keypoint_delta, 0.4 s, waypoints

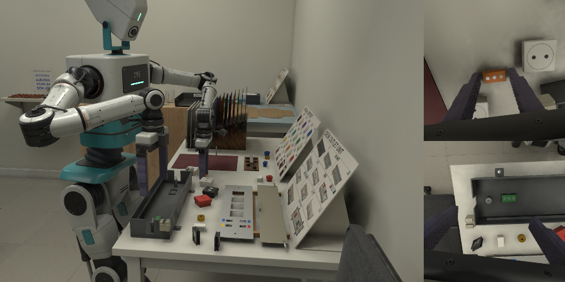R -170 421 1057, 0 100 0, 28 0 96, 128. L -29 558 1512, 0 100 0, -19 0 -98, 52. Base. Camera 579, 0 26 97, 100 -1 0

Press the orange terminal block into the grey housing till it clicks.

R500500500 L500502500507500539493500461 B500500500
